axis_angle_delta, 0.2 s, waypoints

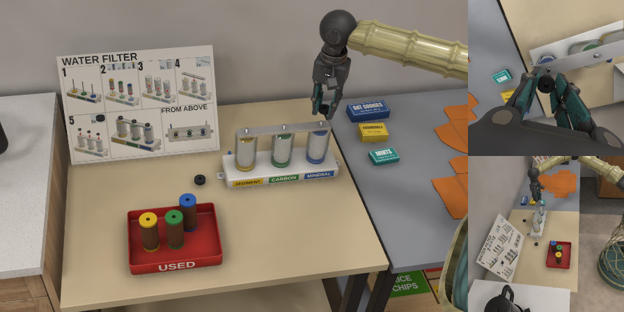R 655 -629 206, -1 0 -100, 97 26 -1, 28. Camera 135 426 1132, 44 -57 -70, -78 -63 2

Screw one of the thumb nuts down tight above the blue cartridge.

position: -0.5 1.6 -0.6; gripper: 1.7
